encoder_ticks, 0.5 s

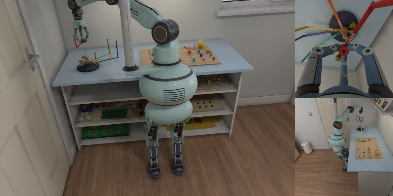R joints -50 53 49 -6 73 -19, 422 513 989, 0 0 -100, 33 94 0, 23, tips 0 -19 146, 15 10 146, -18 11 146. Torso joints 291. Base. Camera -1275 254 1536, 84 -9 -54, -14 -99 -5
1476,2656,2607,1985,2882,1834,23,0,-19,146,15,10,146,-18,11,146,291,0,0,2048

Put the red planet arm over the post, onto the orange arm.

1475,2638,2697,1993,2801,1839,8,0,-4,139,-4,-1,134,1,-3,134,291,0,0,2048
